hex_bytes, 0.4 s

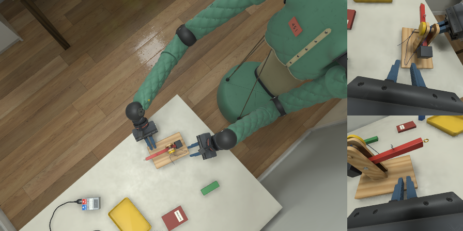R -106 1287 108, 34 61 -71, -90 0 -43, 9. L 82 1245 84, -65 74 -18, -27 0 96, 29. Camera 1320, 0 98 20, 100 0 0

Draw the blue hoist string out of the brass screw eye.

85A805775800800800EA1819801767800800800BA2
